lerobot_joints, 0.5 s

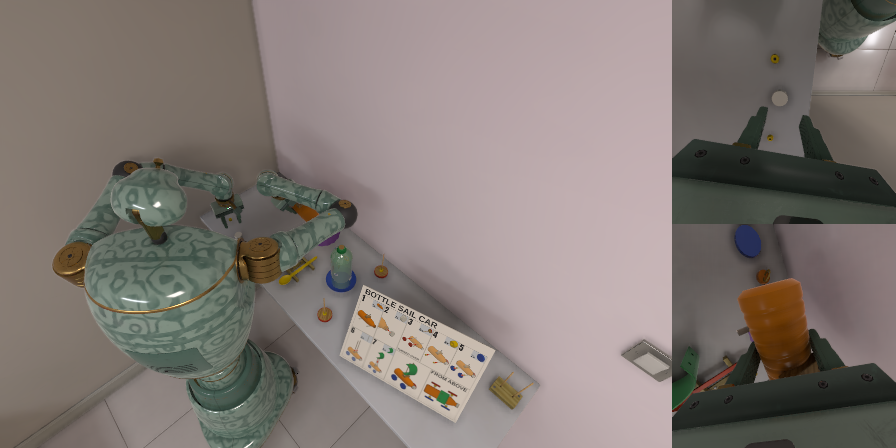R joints 81 52 -79 119 106 -141 -100, 482 -314 182, 30 -45 -84, 48 -69 54, 64. L joints 108 -3 -123 80 129 -72 123, 468 -35 99, -1 1 -100, -48 88 2, 46. Torso joints 324. Base. Camera -510 -426 1230, 65 -2 -76, -3 -100 0
{"right_j1.pos": 81.2, "right_j2.pos": 52.0, "right_j3.pos": -79.4, "right_j4.pos": 118.9, "right_j5.pos": 105.5, "right_j6.pos": -140.9, "right_j7.pos": -99.9, "right_grip.pos": 59, "left_j1.pos": 107.7, "left_j2.pos": -3.0, "left_j3.pos": -122.6, "left_j4.pos": 79.5, "left_j5.pos": 128.6, "left_j6.pos": -71.8, "left_j7.pos": 122.8, "left_grip.pos": 41, "t1.pos": 324.0, "forward.pos": 0.0, "left.pos": 0.0, "turn_left.pos": 0.0}

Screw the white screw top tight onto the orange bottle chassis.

{"right_j1.pos": 81.5, "right_j2.pos": 51.9, "right_j3.pos": -80.0, "right_j4.pos": 118.8, "right_j5.pos": 105.8, "right_j6.pos": -141.3, "right_j7.pos": -99.1, "right_grip.pos": 56, "left_j1.pos": 102.5, "left_j2.pos": -4.9, "left_j3.pos": -124.5, "left_j4.pos": 74.9, "left_j5.pos": 124.6, "left_j6.pos": -68.3, "left_j7.pos": 123.7, "left_grip.pos": 41, "t1.pos": 324.0, "forward.pos": 0.0, "left.pos": -0.1, "turn_left.pos": 0.0}
